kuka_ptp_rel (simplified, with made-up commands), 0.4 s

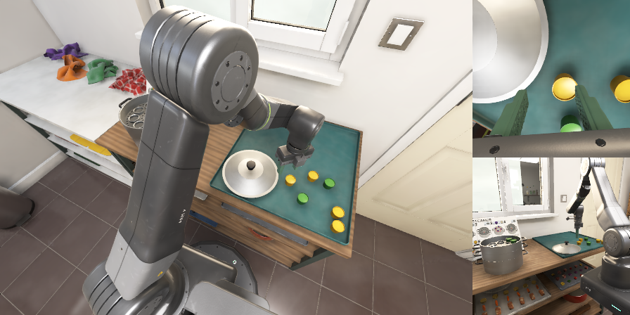R joints 110 44 79 0 57 -60, -188 -485 873, 1 0 -100, -77 -63 -1, 54. Torso joints 414. Base. Camera -146 -71 1446, 21 -55 -81, -93 -36 0

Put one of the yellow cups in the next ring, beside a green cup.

PTP_REL {A1 2.51, A2 3.32, A3 -0.86, A4 -0.01, A5 -2.47, A6 -2.51}
